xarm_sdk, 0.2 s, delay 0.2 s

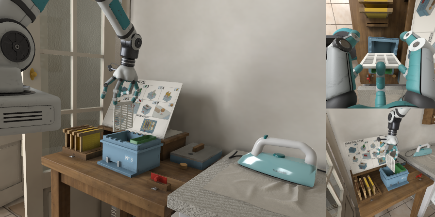R 548 278 1089, -5 17 -98, 80 -59 -14, 91, tips 0 -83 147, 76 -24 147, 35 46 147, 12 -16 109, -55 -19 147. Base. Camera -25 -698 1227, 63 76 -15, 77 -63 5
arm.set_servo_cartesian([547.5, 278.3, 1088.6, -171.8, -6.2, 52.6])
arm.set_gripper_position(490)
arm.move_thumb(0.0, -83.0, 146.7)
arm.move_index(75.7, -24.5, 146.6)
arm.move_middle(35.3, 46.2, 147.0)
arm.move_ring(11.6, -15.8, 109.0)
arm.move_little(-54.7, -19.5, 147.2)
base.move(0.0, 0.0, 0.0)

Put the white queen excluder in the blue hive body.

arm.set_servo_cartesian([576.4, 215.0, 1079.7, -171.5, -6.2, 49.1])
arm.set_gripper_position(412)
arm.move_index(75.8, -24.5, 146.5)
arm.move_middle(26.5, 38.2, 146.0)
arm.move_ring(11.6, -15.9, 109.5)
arm.move_little(-44.7, -14.3, 146.2)
base.move(-0.1, 0.2, 0.0)
